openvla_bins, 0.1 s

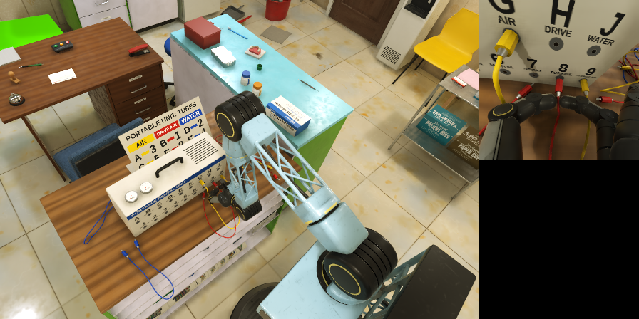R -101 134 1463, -49 -20 85, 77 -56 31, 3, tips 0 -16 157, 30 123 158, 0 10 158, -30 124 158. Base. Camera 1303, 9 -59 -80

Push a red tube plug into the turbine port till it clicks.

126 126 129 128 128 128 7 128 128 129 128 129 128 128 131 130 128 129 127 128 128 128
